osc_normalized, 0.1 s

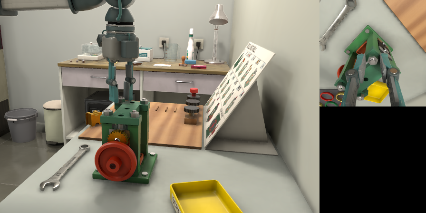R 750 97 163, 0 0 -100, 69 72 0, 25. Base. Camera 931 -569 336, -13 95 -28, 99 14 3

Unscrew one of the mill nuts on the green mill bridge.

[0.000, 0.000, 0.000, 0.000, 0.000, -0.327, 0.46, 0.000, 0.000, 0.000]
